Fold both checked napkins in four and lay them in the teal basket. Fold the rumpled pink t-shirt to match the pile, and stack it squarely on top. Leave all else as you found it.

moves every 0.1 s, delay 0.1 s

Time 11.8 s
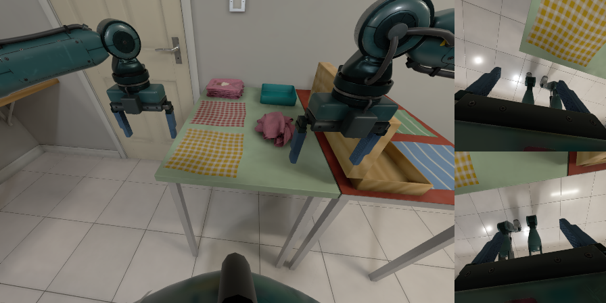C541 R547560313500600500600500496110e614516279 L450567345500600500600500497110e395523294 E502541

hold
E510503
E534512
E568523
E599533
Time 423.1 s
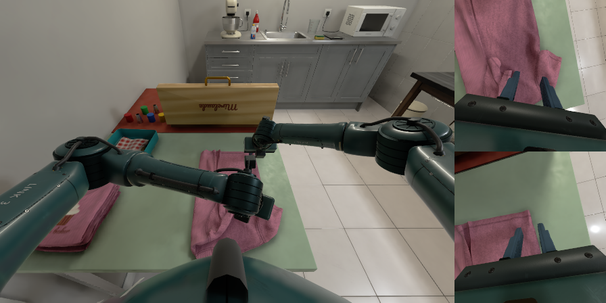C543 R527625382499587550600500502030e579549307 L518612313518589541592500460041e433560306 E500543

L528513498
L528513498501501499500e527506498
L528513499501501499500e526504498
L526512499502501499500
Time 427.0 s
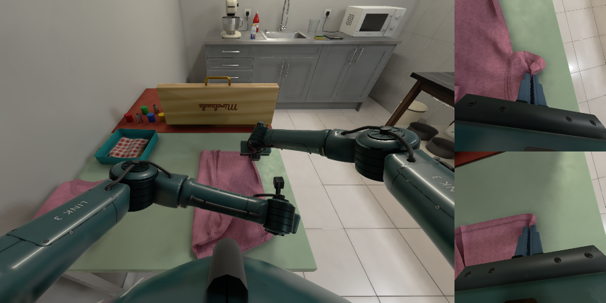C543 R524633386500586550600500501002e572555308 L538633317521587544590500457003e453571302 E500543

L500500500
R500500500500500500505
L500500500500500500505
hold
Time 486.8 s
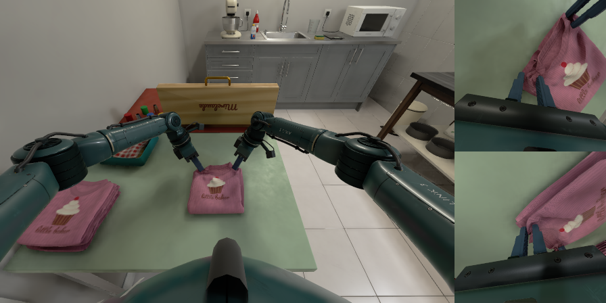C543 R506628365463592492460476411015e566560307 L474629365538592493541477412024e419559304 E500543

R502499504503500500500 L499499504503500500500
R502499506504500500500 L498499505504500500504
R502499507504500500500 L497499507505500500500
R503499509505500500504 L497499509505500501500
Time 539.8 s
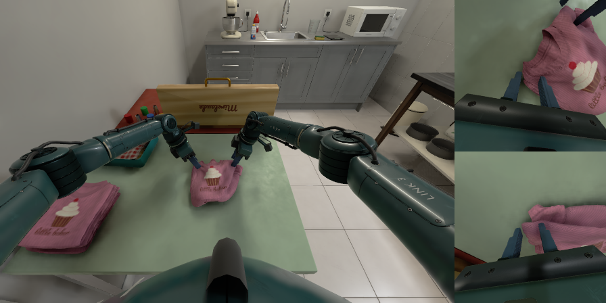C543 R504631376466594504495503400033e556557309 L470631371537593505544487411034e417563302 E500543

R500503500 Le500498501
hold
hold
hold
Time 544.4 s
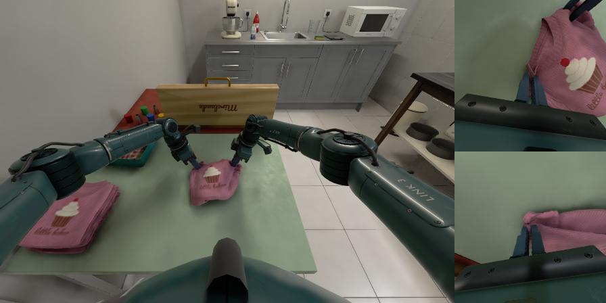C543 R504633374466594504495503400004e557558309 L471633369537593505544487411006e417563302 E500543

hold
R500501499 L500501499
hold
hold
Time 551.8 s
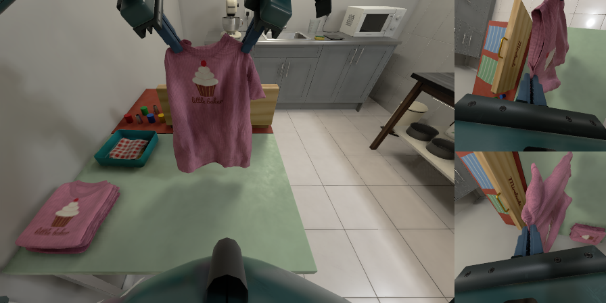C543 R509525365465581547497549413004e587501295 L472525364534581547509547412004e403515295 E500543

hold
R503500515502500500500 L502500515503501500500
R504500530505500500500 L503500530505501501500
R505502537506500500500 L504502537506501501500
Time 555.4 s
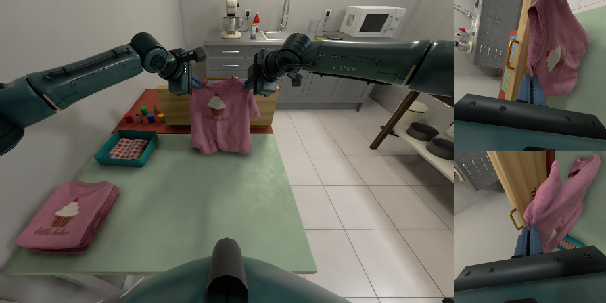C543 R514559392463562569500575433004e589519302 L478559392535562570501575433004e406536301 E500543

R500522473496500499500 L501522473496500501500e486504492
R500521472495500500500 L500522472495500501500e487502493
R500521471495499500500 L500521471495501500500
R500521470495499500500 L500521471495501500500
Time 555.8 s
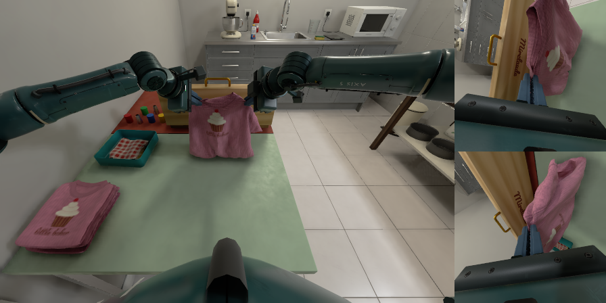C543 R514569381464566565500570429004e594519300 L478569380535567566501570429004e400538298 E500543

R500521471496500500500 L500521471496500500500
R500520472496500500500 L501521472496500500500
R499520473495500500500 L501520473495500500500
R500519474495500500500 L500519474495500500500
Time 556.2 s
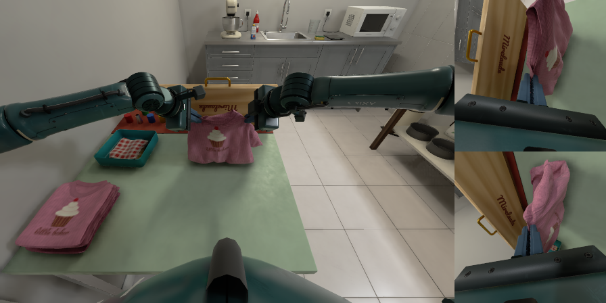C543 R515577368463570561501566425004e598522298 L478577368535570562501566425004e395541294 E500543

R500520474495500500500 L500519474495500500500
R500519474495500500500 L500519474495500500500
R500519474495500500500e503503498 L501520474495500500500
R500519474495500500500 L500520474495500500500
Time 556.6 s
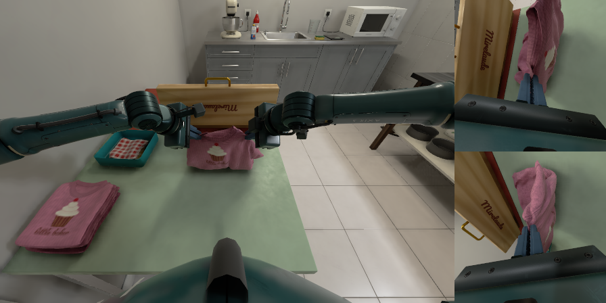C543 R515586357463574556501560420004e601525296 L478585357535574557501560420004e392544291 E500543

R500519473495500500500 L500519473495500500500e494503494
R500519473495500500500 L500518473495500500500
R500518473495500499500 L501518473495500500500
R499518473495500500500 L501519473495500500500
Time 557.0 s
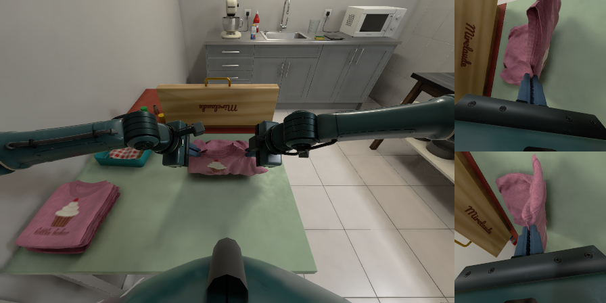C543 R515594346464578551500554416003e603527295 L478594346535578551501555416004e389546288 E500543

R499518474495500500500 L500518475495500500500
R500517474495500500500 L500518474494500500500
R500517474495500500500 L500517474495501500500
R500517475495500500500e503507499 L500517474495501500500
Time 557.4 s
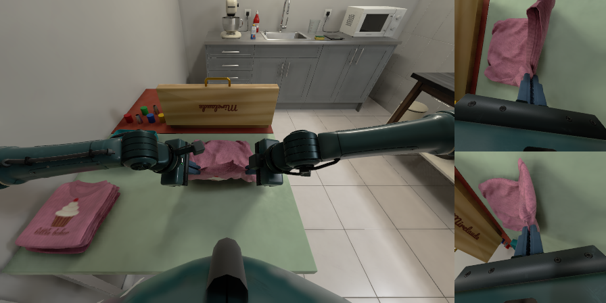C543 R515601335464582545500548413003e605531295 L478601334535582545501548412004e387550286 E500543

R500516475495500500500e500506500 L500516476495500500500
R500515476495499500500e502506499 L500515476495500500500
R500514477495499500500e502508499 L501514477495500500500
R500514477495500500500e500508500 L500514477495500500500
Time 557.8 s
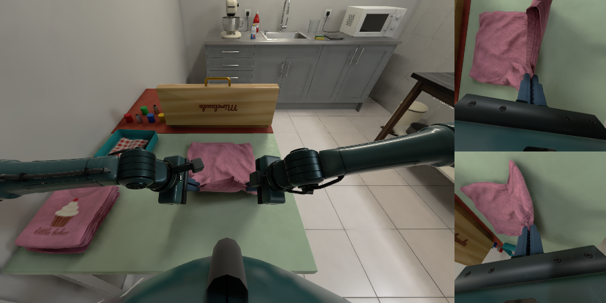C543 R515608324464585539501542409003e606534294 L478607324536585540501542409004e386552283 E500543

R500513478496500500500 L500513478496500500500
R500514478497500500500 L500513478497500500500
R500512479497500500500 L500513479497500500500
R500512479497500500500 L500512479497500500500
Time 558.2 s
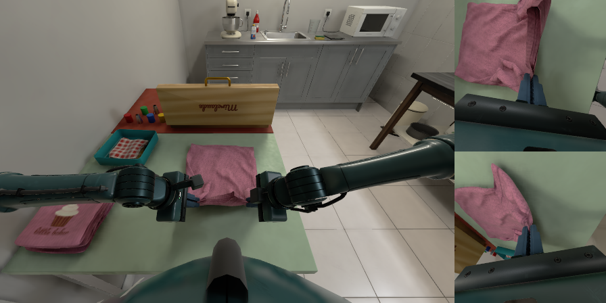C543 R515613315464587534501537407003e606538294 L478613315536587535501537407004e385556282 E500543

R500512480497500500500 L500512480497500500500
R500511480497500500500 L501511480496500500500e500504498
R500511480496500500500 L500511480496500500500e501503498
R500511481496500500500 L500510480497500500500
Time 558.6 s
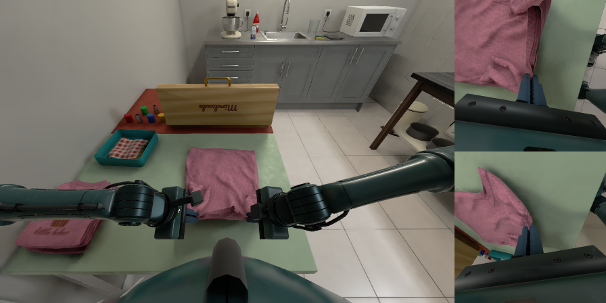C543 R515618306464588531501533406003e606543294 L478618306536588531501533405004e385559280 E500543

R500510481497500500500 L500510481497500500500
R500509481497500500500 L500510482497500500500
R500508483497500500500e498505501 L501509483497500500500
R500505490e499502501 L500505490
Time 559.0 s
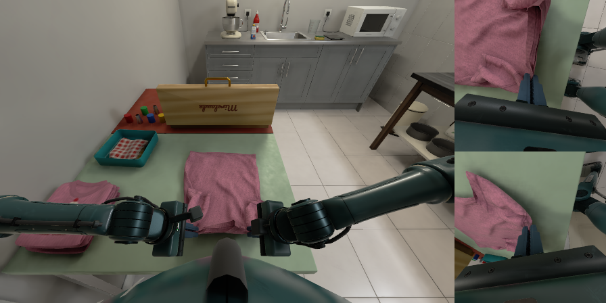C543 R515623298464589526501529404003e606548293 L478623298536589527501529404004e384561278 E500543

R500502496499500500500 L500502496
hold
hold
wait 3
R500504499501500500500 L500504499501500500500
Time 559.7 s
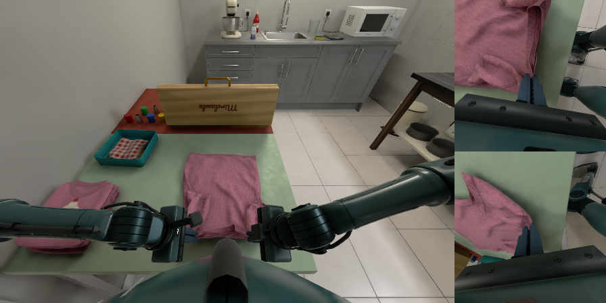C543 R515624297464590525501528404003e606549293 L478624296536590526501528404004e384562278 E500543

R500508498503500499500 L500508497502500500500
R500510497504500500500 L500509496503500500500
R500509497504500500500 L500509497504500500500
R501509497503500500500 L500509497504500500500
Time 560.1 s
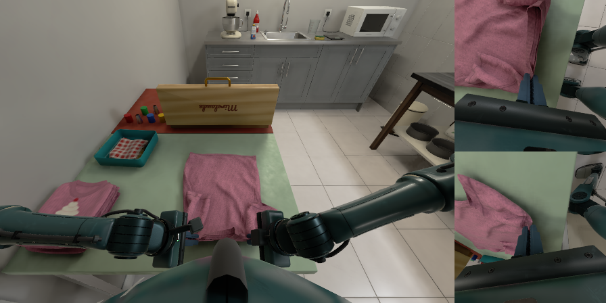C543 R515627296464589529501532405003e605552293 L479626295536589530501531405004e385564276 E500543

R500509497503500500500 L499510497503500500500
R500509497503501500500 L499510497503500500500
R500508497503500500510 L499509497503500501510
R501505498502500500506 L500505497502500501506
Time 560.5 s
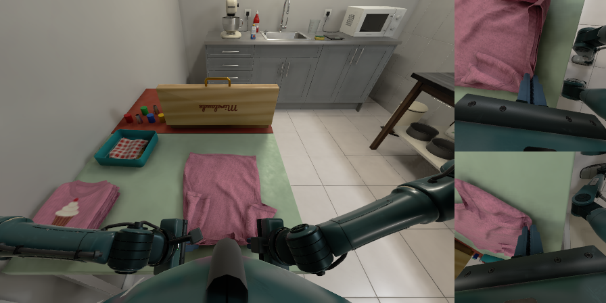C543 R515631294464587533501536407006e605557292 L478631294536587534501536407004e385568274 E500543

R501502499501500500507 L500501499501500500511
R500499499 L500499499
R500499498500500500513 L500499498500500500512
R500499497 L500499497
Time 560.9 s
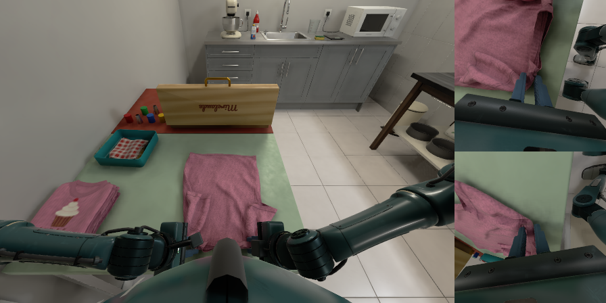C543 R515631294464587534501537407021e605559291 L478631293536587535501538407021e385569274 E500543

R500499497 L500499497499500500500
R500499496496500500500 L500499496496500500500
R500498494492500500500e499490504 L500498495493500500500
R500498492491500500500e499488505 L500498492491500500500
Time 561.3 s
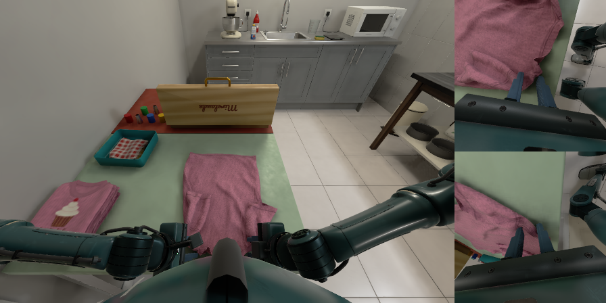C543 R515631292464588531501534406026e605558291 L478631292535588532501534406026e385569274 E500543

R499498490491500500503 L500498490490500500503
R500498490490500500500 L500498490490500500500
R500498491490500500500 L500498491491500500503
R501498493491500500500 L500498493491500500500
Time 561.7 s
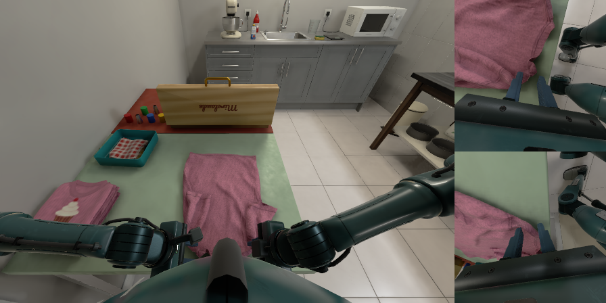C543 R516630288464591519501520402029e605554293 L478630288535592520501520402030e385566275 E500543

R500497494491499500500 L500497494491500500500
R500494496492499500500 L499494496492500499500e499488505
R500490497493500500500 L499490498493500499500e499487505
R501486498493500500500 L499486499493500500500e498489504
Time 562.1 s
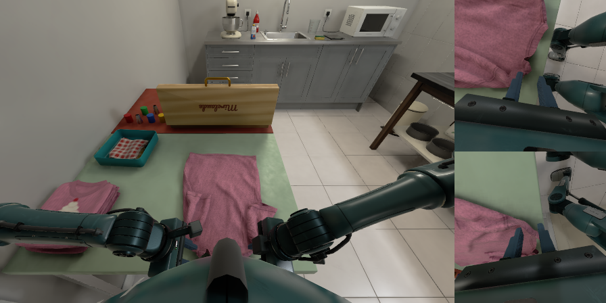C543 R516628286464593507501508400029e605550294 L478628286536593508501508400030e384563277 E500543

R502483499493500500500 L498483499493500500500
R502483499494500500500 L498483499494500500500
R503483500495499500500 L497483500494500500500
R504484501498496498500e500481501 L496484501496497502500
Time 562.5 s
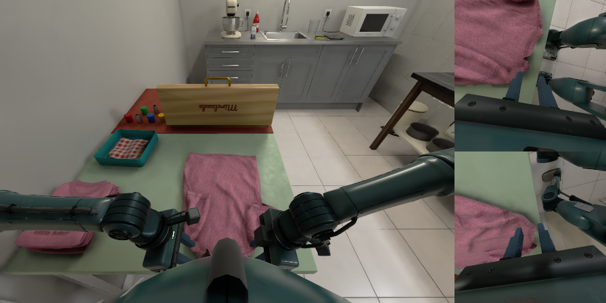C543 R517621285465593499501499400029e606543294 L477621285536593500501499400030e383559278 E500543

R505486503502493496503e497480503 L495486503499493504500e499495502
R507487505504492495500 L494487505500491504500e500493503
R510487508504492495500 L492487509500491504500
R513486512504492495500 L489486512500491504500
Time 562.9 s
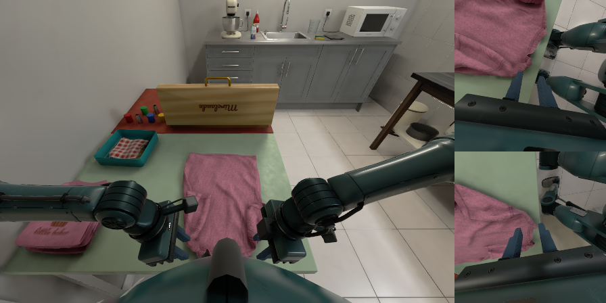C543 R519615287470595498510501401032e606535294 L475615287531595501511497401030e383555279 E500543

R515487515504491495500 L487487514500491504503
R516487517504491495500 L485487517501491504500
R519488520505492495500 L483487520501491505500
R521488522505492495500 L482488522500491505500
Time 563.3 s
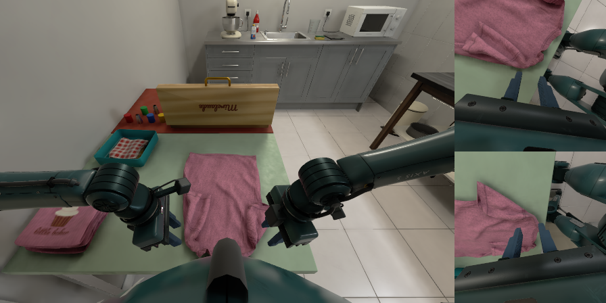C543 R526609294477597500523506403032e609529291 L469609293525597505524499403033e381551278 E500543

R523488524504491495500 L481488525500491504500
R525488527504491495500e509488487 L479488527500491504500
R526488529505492495500 L477488528500491504500
R528489531505492495500 L475488530501491505500
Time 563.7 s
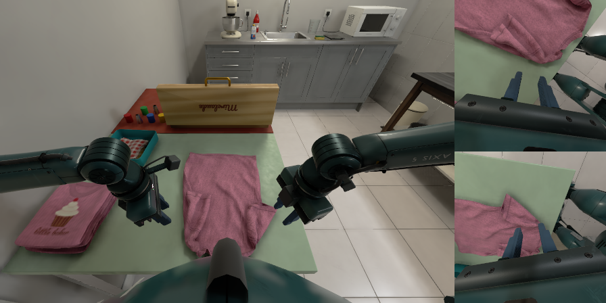C543 R536604305483598505536510407032e613524286 L461604304518598508537500407033e379547276 E500543

R530490532504492495500 L474489532501492505500
R532490534504491495500 L473489535500492504500
R530490533504492495500 L474490533500492504500
R519493521503495497500 L483493521501494503500
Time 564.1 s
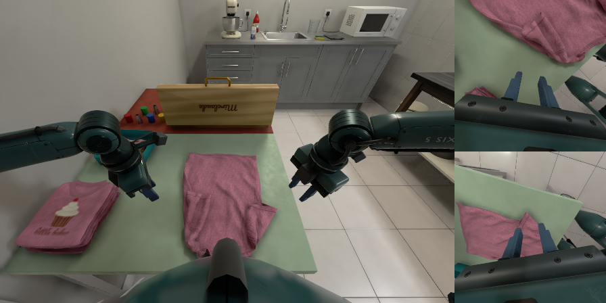C543 R548599319489599509547513413032e618523280 L449599318511599510548503412033e378543275 E500543

R507498508
hold
R500500500500500499500
L500501500
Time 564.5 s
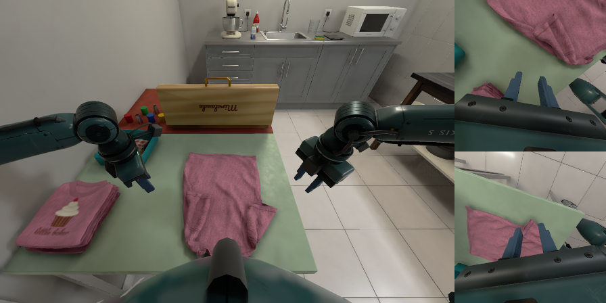C543 R552598323491599510550514415032e619523278 L447598322509599511551505414033e378543275 E500543

hold
R497501500500499500500 L500500502500499500500
R484501501501495501500 L501501512502495499500
R471502503502491501500e483494519 L501501524504490498500e506498507
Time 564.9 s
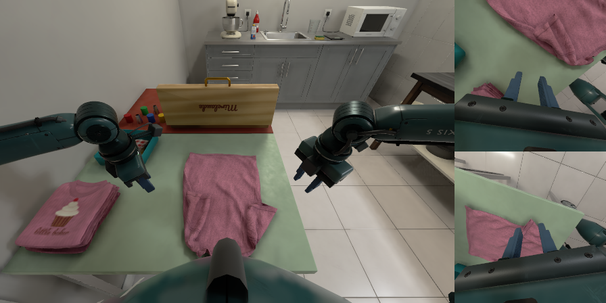C543 R551598323491599510551514415032e618522279 L447598322509599511552505415033e378543275 E500543

R465502505503489501500 L502502529504487497500
R465503505503488501500 L502502529505486497500
R466504504502488502500 L503503528505486498500
R467504503502488502500 L503504527505487498500
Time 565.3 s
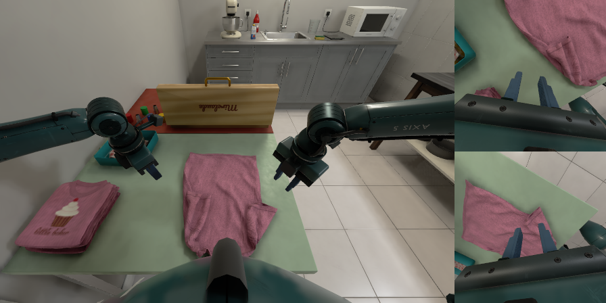C543 R536599324488598512564517425032e610521288 L447599334509598520568508427033e380543279 E500543

R469504503502489502500 L503505526505487497500
R470505503502489501500 L503505525506487497500
R470505504503488501500e478501516 L504506525506487498500
R471506503503488502500e479501514 L504507524505487498500
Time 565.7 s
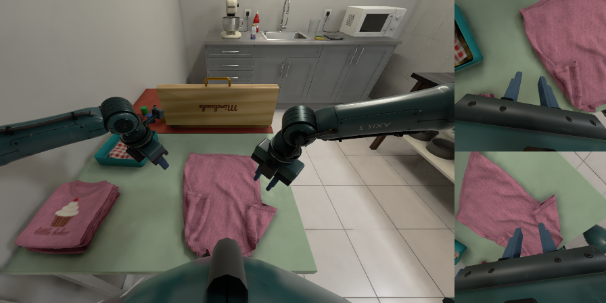C543 R523601325484598512576520438032e601522296 L449601345508595529581510442033e384545283 E500543

R473507503502488502500 L503507523505487497500
R474507503502489501500 L504507522506486497497
R475506503503489501500 L504507521505486497500
R477506502503489501500 L505507520505487498500
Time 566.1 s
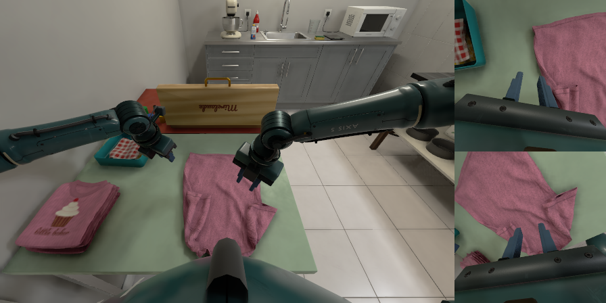C543 R511604327480597513585524452032e592524301 L450604355505593537591511460030e388548287 E500543

R478508502503490502500 L504507520504489498500
R478508503503492502500 L504509518503492497500
R479509502504493501500 L505511518503493497500e510503508
R479510501504493500500 L506512518503493497500e512504509
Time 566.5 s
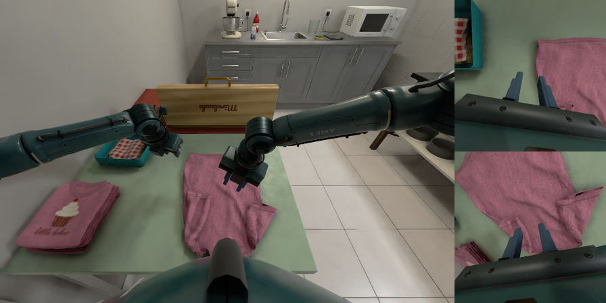C543 R502608328476596514590527466032e585527305 L452608363503591542596509475030e393551291 E500543

R481511502504493501500 L507512517502493497500
R482511502504494501500 L506514516502493497500
R482512501504494501500 L506515516503493498500
R482513502504493501500 L507516515503493498500
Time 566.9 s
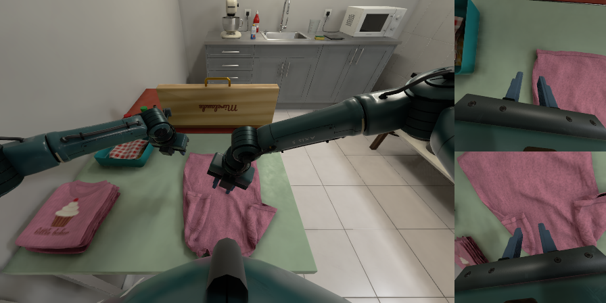C543 R494612328474595517593530476032e578530308 L455613371502589545599505485030e398553294 E500543

R484514502504493501500 L508517514502493497500
R485514502504493501500 L508517514502493497500
R486514500504493501500 L507518513503493497500
R488514501503494501500 L507517512503493497500
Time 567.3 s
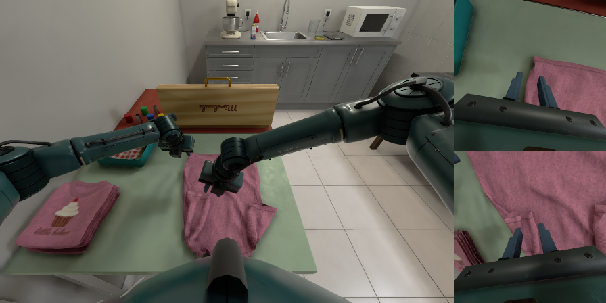C543 R487618329471594519594532488032e572534310 L458620377500588548600502496030e405558297 E500543

R493509500502496500500 L505511507
hold
hold
hold
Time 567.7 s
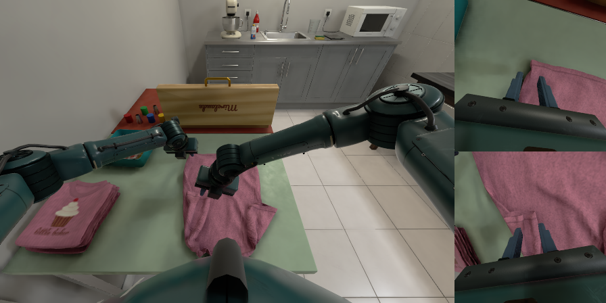C543 R484621329469593520594532494032e569537310 L460624379500587550600500501030e409561298 E500543

R500500501
hold
R499503500501500499500 L500502501
R499507501504500497500 L500506503
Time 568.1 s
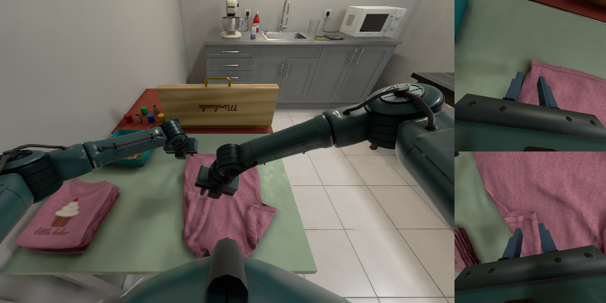C543 R484621329470593520594532494032e569537310 L460624379500587550600500501030e409561298 E500543

R499510502506500494500e483499502 L501509504
R498511502506500494500e480500502 L501509504
R498511501507500494497 L502508504
R499511501507499494497 L501509504
